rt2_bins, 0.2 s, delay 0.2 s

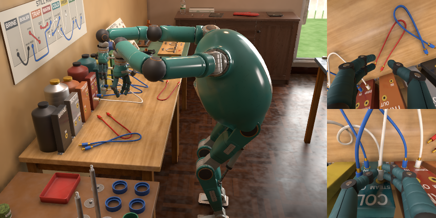R 664 -33 138, 6 1 -100, -4 100 1, 7, tips 0 -15 144, 12 8 146, -12 10 146. L 495 248 172, 7 2 -100, 41 91 5, 27, tips 0 23 145, 12 -21 147, -12 -21 146. Base. Camera 87 1662 821, 13 -88 -45, -99 -13 -2

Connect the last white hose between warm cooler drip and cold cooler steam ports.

0 132 128 128 128 128 128 255 128 128 128 128 128 128 128 128 128 128 128 128 128 128 128 202 128 128 128 128 128 128 128 128 128 128 128 128
